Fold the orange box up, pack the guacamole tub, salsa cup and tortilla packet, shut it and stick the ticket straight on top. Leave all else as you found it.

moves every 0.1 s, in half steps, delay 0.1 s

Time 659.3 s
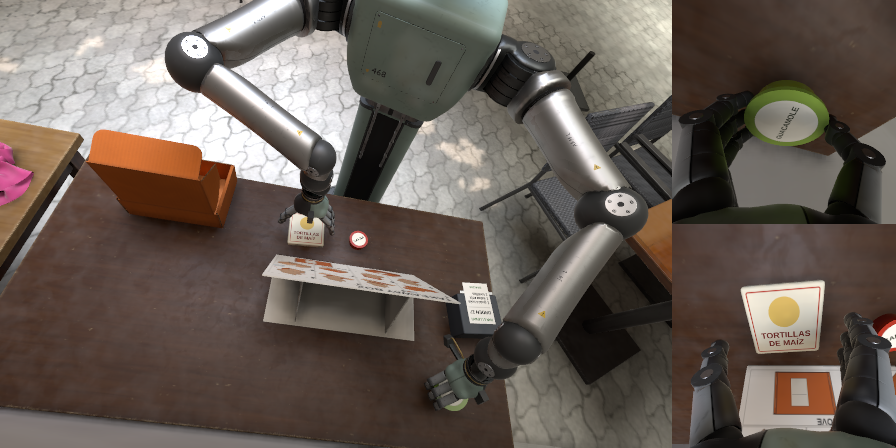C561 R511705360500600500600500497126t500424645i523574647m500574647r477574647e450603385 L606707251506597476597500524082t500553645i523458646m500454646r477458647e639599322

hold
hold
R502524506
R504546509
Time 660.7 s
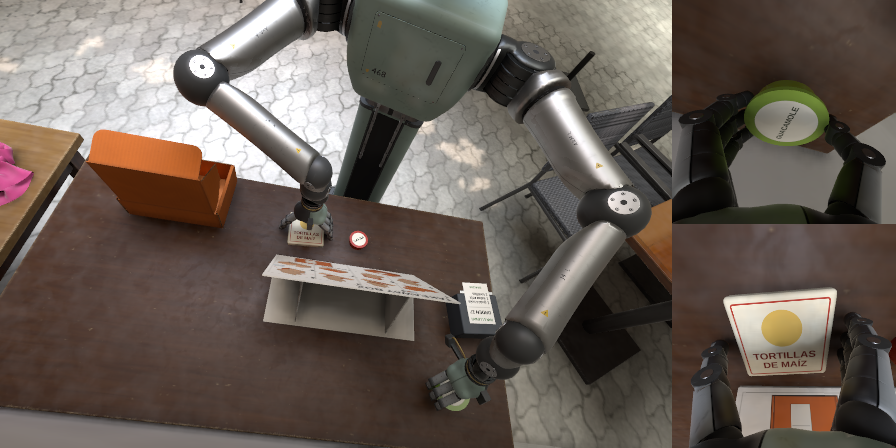C561 R512716361500600500600500497126t500426645i523571647m500571647r477571647e452611385 L606707251506597476597500525082t500553645i523458646m500454646r477458647e639599322

Rt500511499i500490499m500490499r500490499
Rt500509499i500496499m500495499r500496499
Ri500496500m500496500r500496500
Rt500496501i500498501m500499501r500498501
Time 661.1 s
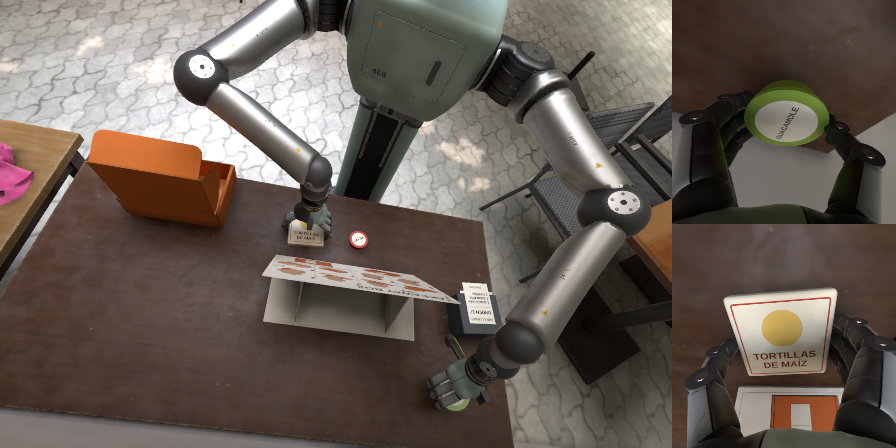C561 R512716361500600500600500497107t500437645i523562646m500562646r477562646e452611385 L606707251506597476597500525082t500553645i523458646m500454646r477458647e639599322

Rt500500502i500496501m500496501r500495501
Rt500506503i500495501m500495501r500494501
Rt500508502i500495501m500495501r500494501
Rt500510501i500493500m500493500r500493500
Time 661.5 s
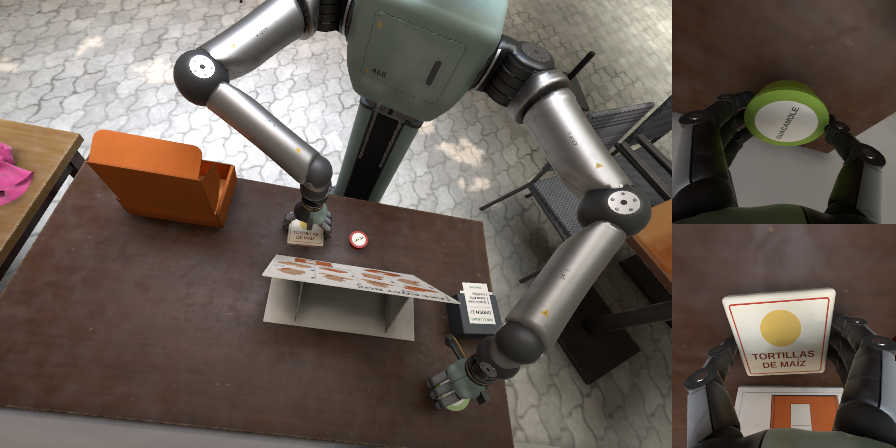C561 R512716361500600500600500497107t500435646i523560647m500560647r477559647e452611385 L606707251506597476597500525082t500553645i523458646m500454646r477458647e639599322

Rr500493501
hold
Rm500495501
Rt500511502i500495501
R499492503 L489472502
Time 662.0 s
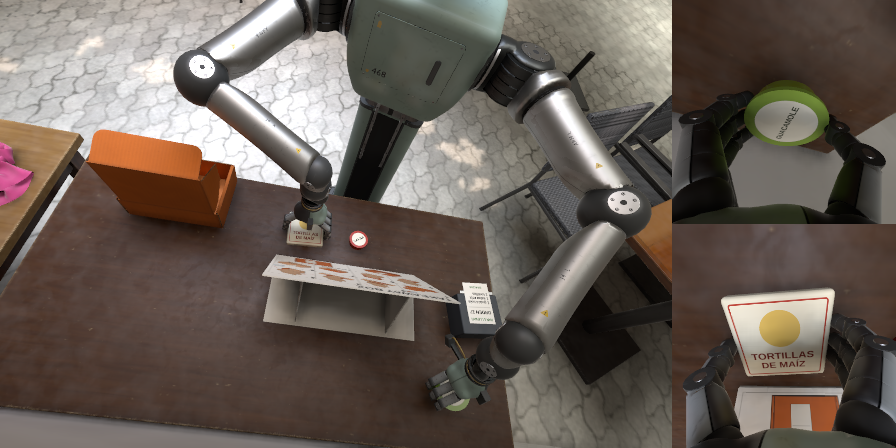C561 R512716361500600500600500497106t500435645i523558646m500558647r477558647e452611385 L606707251506597476597500525082t500553645i523458646m500454646r477458647e639599322

R499484503 L474428498
R499468503 L462394497500498500500
R499448503 L457386501
R495432503500488500500e493450500 L458392507503500501500e473444499
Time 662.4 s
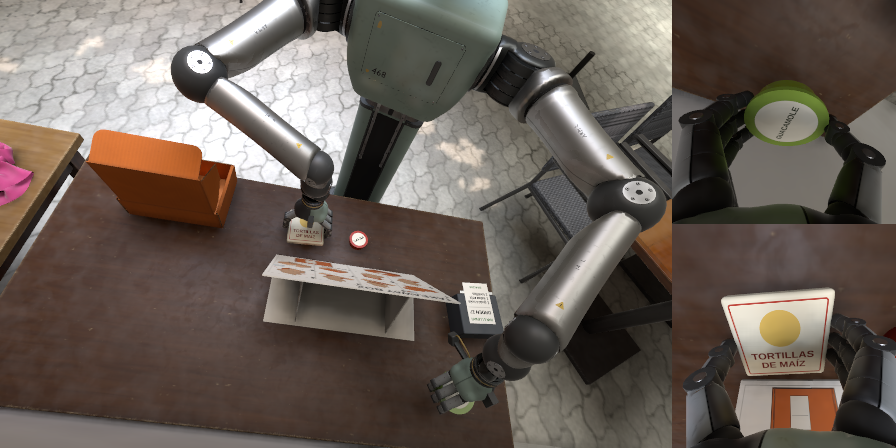C561 R512710361500600500600500497106t500435645i523559647m500558647r477558647e451607385 L599688250506597476597500525082t500553645i523458646m500454646r477458647e637590322

R490422500499468503500e498420497 L460396513503502501500e476466497
R487416499498454504500e500408500 L460398523500504500500e483450504
R487414502498448504500e497418509 L461408539500506500500e490440510
R485414503498448504500e496420515 L459410550499510498500e493438515
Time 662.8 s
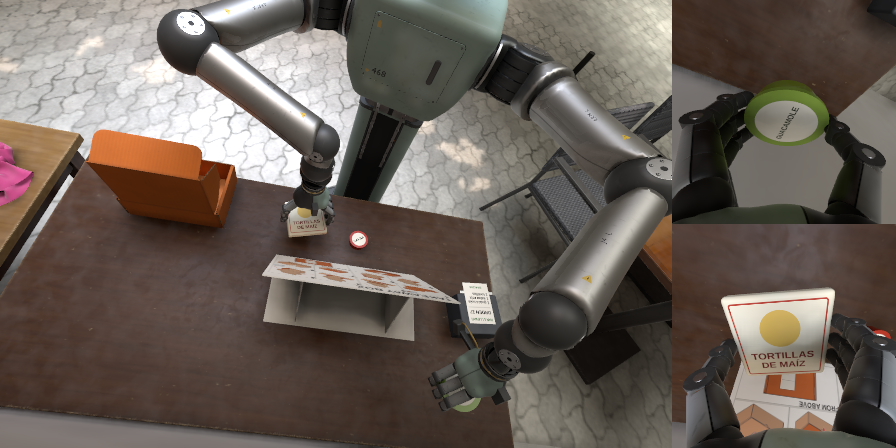C561 R510692361498600498596503528106t500435645i523558647m500558647r477558647e450589386 L590667255505597477597501523082t500553645i523458646m500454646r477458647e636578324

R487416502498450504500e499412520 L456418559499512498500e493442515
R487416502498450504500e497420527 L455424565499512498500e491438518
R488418504497450502500e489434534 L456432569502512499500e492442520
R489436502498462501500 L455438575500512500500e494450519
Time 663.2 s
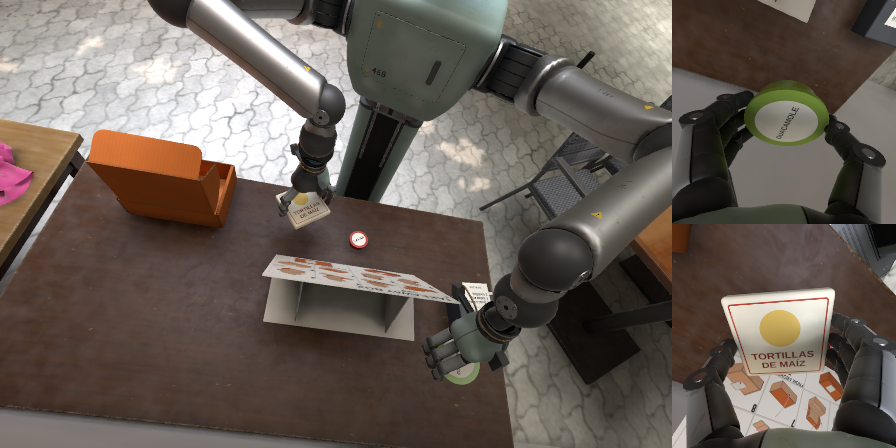C561 R507674361497600494578506562106t500435645i523559647m500558647r477558647e448572392 L581651268503597476599500514082t500553645i523458646m500454646r477458647e636565328

R495468503500482500500 L454446581500512500500e491448523
R499492503 L453460586501512502500e489456520
L452472589502512499500e486466515
L453488593502510499500e477464516
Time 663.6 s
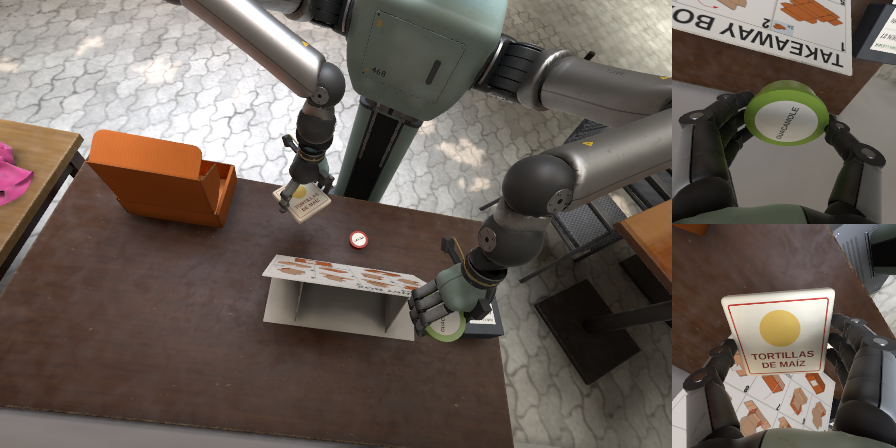C561 R506670361497600494573506568106t500435645i523559647m500558647r477558647e448569394 L570642286501597475600500505082t500553645i523458646m500454646r477458647e635555333

L453500593500508500500e472470512
R499498503 L450510593500510500500e468484503
L450520593502510499500e461496496
L451530587503510501500e454502493
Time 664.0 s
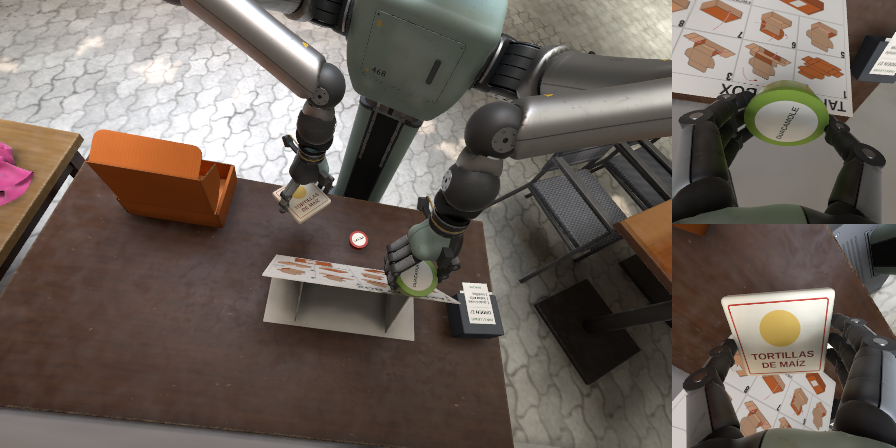C561 R506670361497600494573506568106t500435645i523559647m500558647r477558647e448569394 L559644306500597475600500498082t500553645i523458646m500454646r477458647e628551334

L450540586503510501500
L449544584500508500500
L450548583500508500500
L461538563501508502500
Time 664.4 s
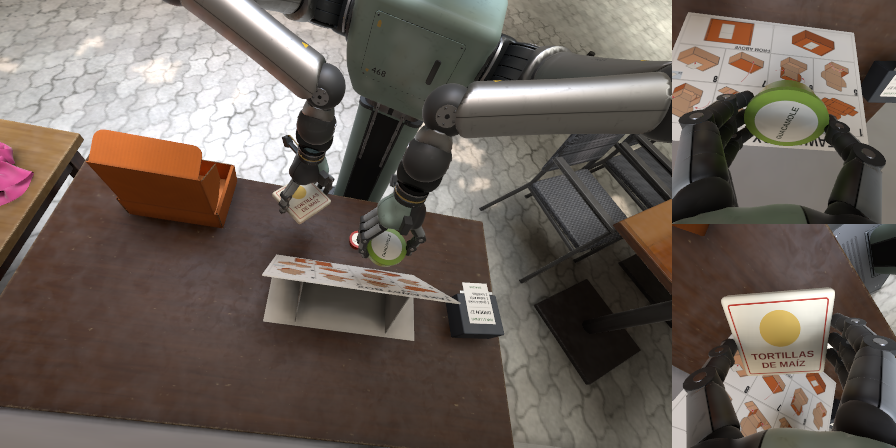C561 R506670361497600494573506568106t500435645i523558647m500558647r477558647e448569394 L548654324498597475600499491082t500553645i523458646m500454646r477458647e615553332

L483518531
hold
L504496502
hold
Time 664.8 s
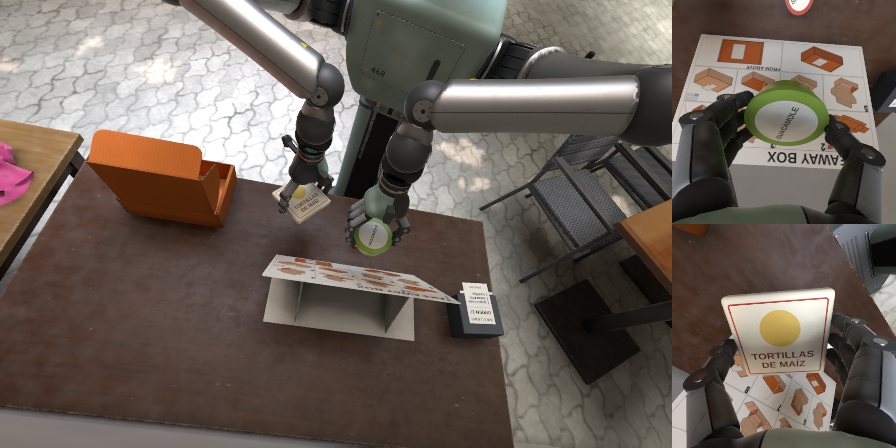C561 R506670361497600494573506568106t500435645i523559647m500558647r477558647e448569394 L546657328497597476599500489082t500553645i523458646m500454646r477458647e612554332

hold
L501498502
hold
L503498501
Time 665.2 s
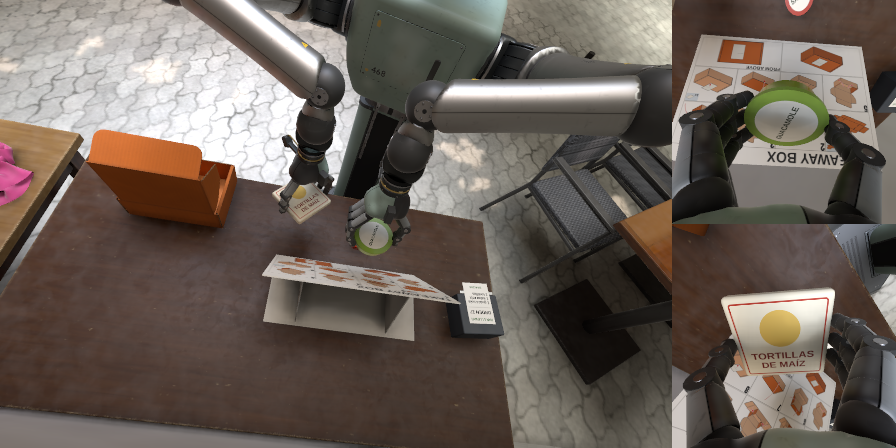C561 R506670361497600494573506568106t500435645i523559647m500558647r477558647e448569394 L546657328497597476599500489082t500553645i523458646m500454646r477458647e612554332

hold
hold
hold
B499498500
B496492500
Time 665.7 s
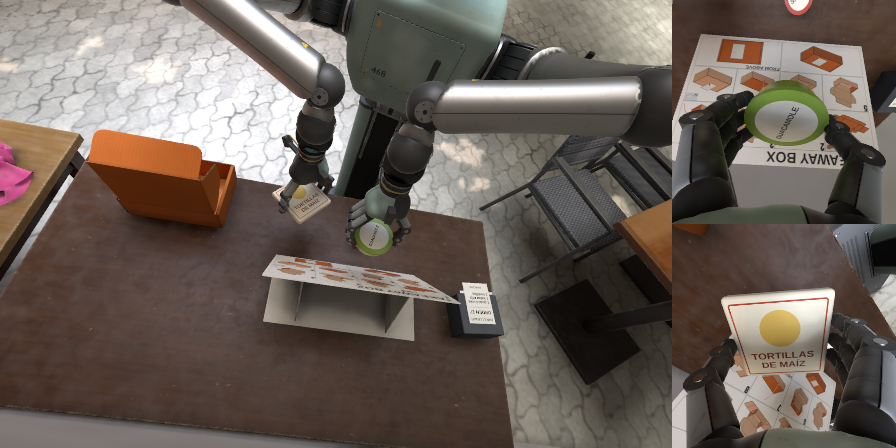C561 R506670361497600494573506568106t500435645i523559647m500558647r477558647e447569394 L546657327497597476599500489082t500553645i523458646m500454646r477458647e612554332

B492483500
B488474500
B484466500
B481459500
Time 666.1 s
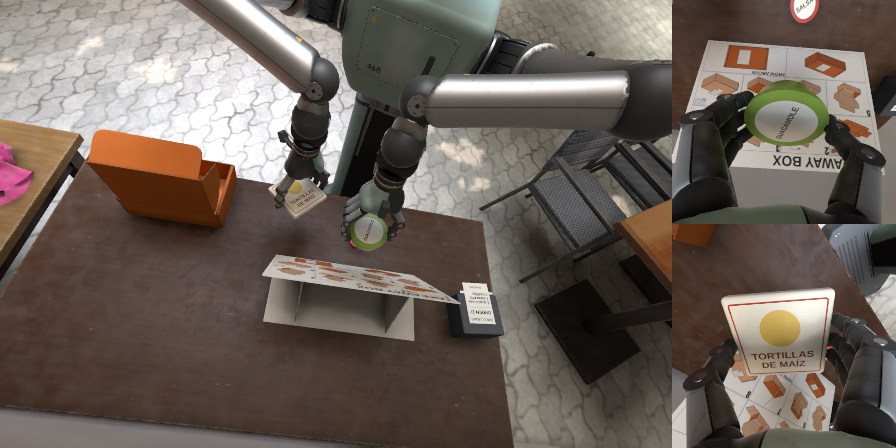C561 R500670367497600494573506568106t500435645i523558647m500558647r477558647e439569403 L540657334497597476599500489082t500553645i523458646m500454646r477458647e604554340

B478452500
B476447501
B474444501
B472441500
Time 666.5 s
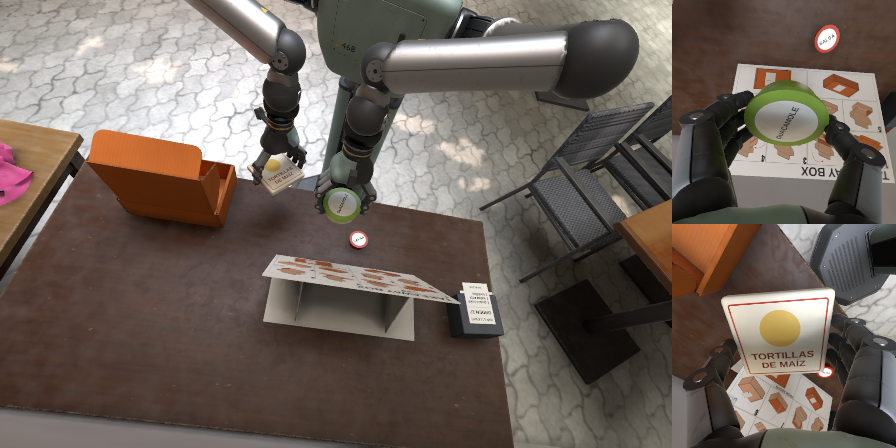C561 R483670385497600494573506568106t500435645i523558647m500558647r477558647e422569421 L524656351497597476599500489082t500553645i523458646m500454646r477458647e587554358

B471439500
B471438500
L499498503 B472438500
B473441500
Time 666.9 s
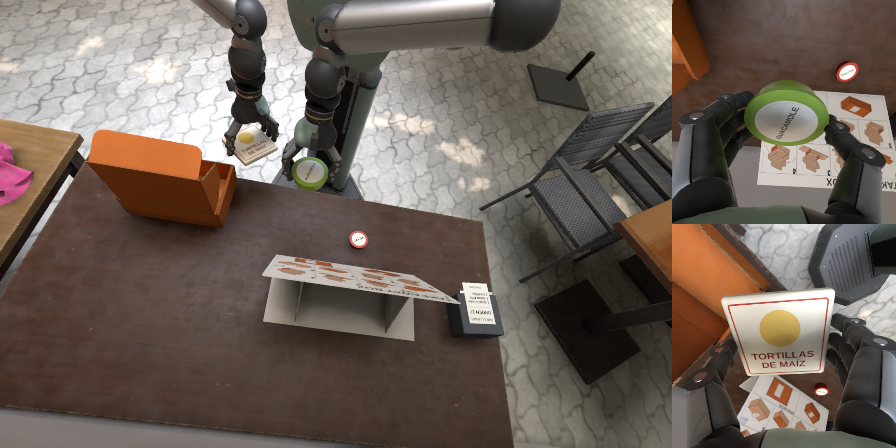C561 R463670407497600494573506568106t500435645i523559647m500558647r477558647e402569442 L503656373497597476599500489082t500553645i523458646m500454646r477458647e567554380

B474445501
B476449501
B479455500
B483463500
